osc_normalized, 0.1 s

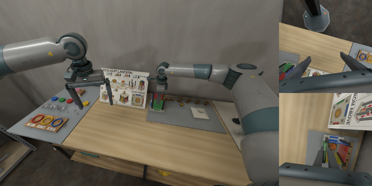R 637 -270 111, 0 -1 -100, 92 -38 0, 18. L 510 115 281, 0 0 -100, 0 100 0, 128. Base. Camera 141 -19 613, 77 -16 -62, -21 -98 0

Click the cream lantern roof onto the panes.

[-0.003, 0.000, 0.033, 0.000, 0.000, 0.000, 0.72, 0.000, 0.000, 0.000, 0.000, 0.000, 0.000, -1.00, 0.000, 0.000, 0.000]
